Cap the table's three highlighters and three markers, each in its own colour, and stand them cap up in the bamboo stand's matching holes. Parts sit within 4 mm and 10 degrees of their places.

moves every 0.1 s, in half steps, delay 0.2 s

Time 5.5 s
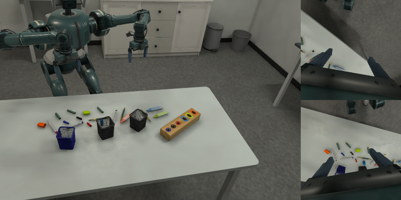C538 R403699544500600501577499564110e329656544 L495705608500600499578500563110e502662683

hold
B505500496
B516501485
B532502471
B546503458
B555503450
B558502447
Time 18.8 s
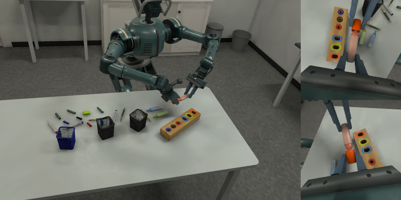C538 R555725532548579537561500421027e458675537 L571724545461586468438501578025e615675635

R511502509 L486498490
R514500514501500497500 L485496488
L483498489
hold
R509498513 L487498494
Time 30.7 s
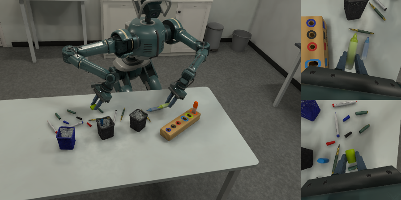C538 R440745531455587482434481573027e398687576 L546736540457588480458500591025e600683620

R603476503534412472500 L516480502
R605476502529412471500
R607478501522410468500 L500500500500500500500
R605478502516410466500
R605480502510410464500e528484469
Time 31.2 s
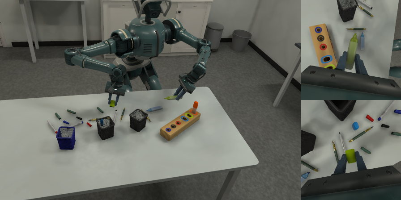C538 R467738532488599492401487496027e405685566 L554725541452587487474500597025e600680621

R607480501504410463500e532482469
R609482502498410461500e533484471 L500502500
R609482502491412458500e533486471
R611480500483414456500
R611482500477418455500
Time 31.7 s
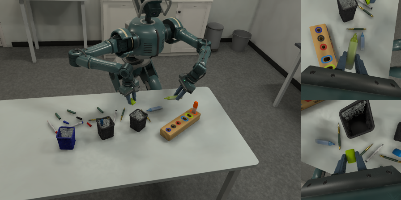C538 R496732533522597505437518424027e413681557 L554725541452587487474500597025e600680621

R608484503473424456500
R598486502472432458500
R573488502476450468500
R548494499483468478500
R523496499489484488500
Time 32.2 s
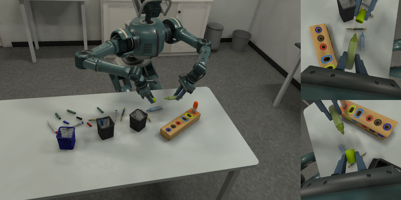C538 R526727534554583515515507401027e425679548 L554725541452587487474500597025e600680621

R507500500
hold
hold
hold
hold
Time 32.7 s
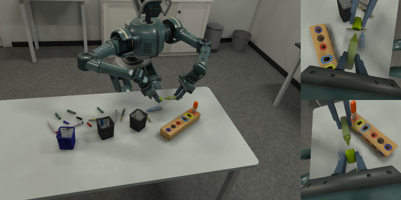C538 R531726534559579515526500403027e426680548 L554725541452587487474500597025e600680621

R506500501500500500490 L494502499500500500490
R511498502500502500500 L489502498
R515498504 L485502496500498500500
R518498505 L482502495
R518500505 L481500496
R518500505 L483500497
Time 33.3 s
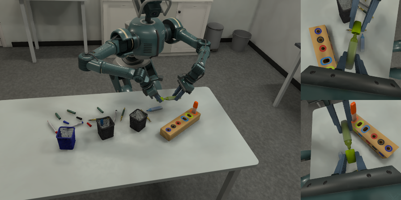C538 R533726535559580515525500403027e428680547 L552725540452587486473500596024e599680620

R517500503 L485498496
R517500503 L484500494
R515500504 L482500495
R517498508 L479498497
R517498508
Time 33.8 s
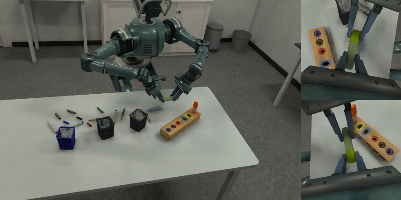C538 R537726535558580514524500403027e431679545 L549726539453587487473500596024e597680618

hold
R511498505 L480498499
R503498505 L486498500
R499498503 L494500502
R497500502 L499500503
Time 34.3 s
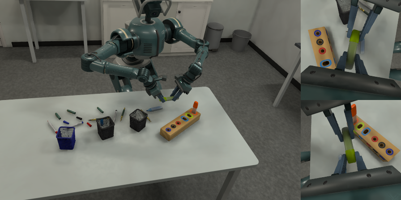C538 R537726535558580515525500403027e432679545 L549725539454588487473500596024e597680618

hold
R497500499 L503500501
hold
hold
R497500499500500500504 L503500501500500500513
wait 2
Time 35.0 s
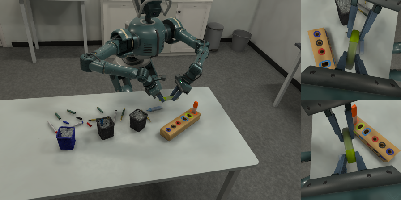C538 R536726536559580515525500403027e431679545 L549725539452587486473500596024e597680619

hold
L507488503
L518468505e509480506
R506498498508508502500 L539456519499500498500e531470525
R515494497521520506500e521488491 L567458542498498497500e561468548
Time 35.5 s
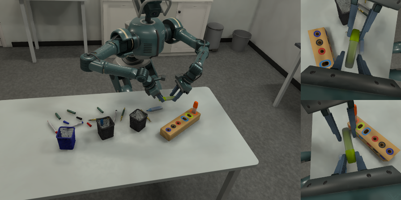C538 R536726536559580515525500403027e430679545 L549725539452587486473500596037e598680619

R528486496538536513500 L585476563498494494500
R539480493551552519500 L590498577499492496500
R546482493560562522500 L588516581499494496500
R548482492564566524500 L586524582501494497500
R548480492564568527500 L584530583502492499500e561512591
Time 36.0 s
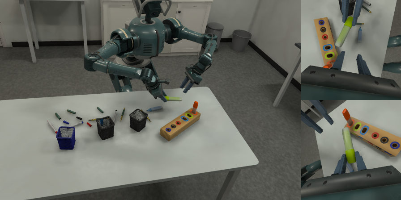C538 R541723535556580521499526403027e438677542 L567717552456588483470503595037e614674633

R549480491562566528500 L583534584504490502500e554514599
R550482493562566528500 L579534582503492505500e543516594
R550482493563566530500 L573532577503492505500
R550482493562566531500 L560528561503492505500
R549486491563564533500e567484496 L543520543501494504500
